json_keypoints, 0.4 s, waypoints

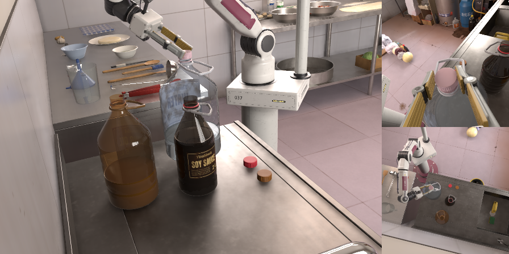R 550 -91 362, 3 84 -54, 100 -4 0, 42. Camera 1620 459 674, -80 -41 -44, -42 91 -8
{"arm": {"points": [546.1, -191.3, 426.9, 518.8, -89.4, 361.8, 580.9, -91.7, 361.7]}}

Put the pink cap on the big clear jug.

{"arm": {"points": [519.3, -187.0, 420.3, 526.4, -83.2, 355.7, 573.3, -98.0, 355.8]}}
